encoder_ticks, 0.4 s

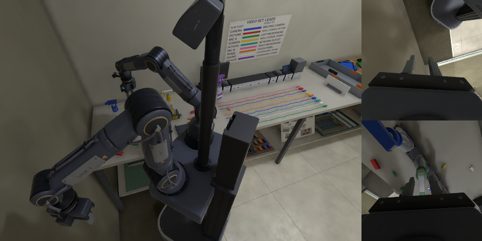R joints -28 52 -46 69 15 68 157, 581 -200 251, 0 0 -100, 24 -97 0, 38. L joints 65 -14 9 114 -10 64 61, 190 469 321, 0 0 -100, -91 -41 0, 36. Torso joints 577. Base. Camera -215 493 970, 38 -62 -69, -87 -49 -3
1728,2639,1528,2836,2224,2823,3832,38,2789,1887,2145,3345,1934,2772,2741,36,577,0,0,2048

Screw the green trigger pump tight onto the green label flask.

1761,2601,1610,2812,2144,2854,3503,38,2789,1887,2145,3345,1934,2772,2742,36,577,0,0,2048
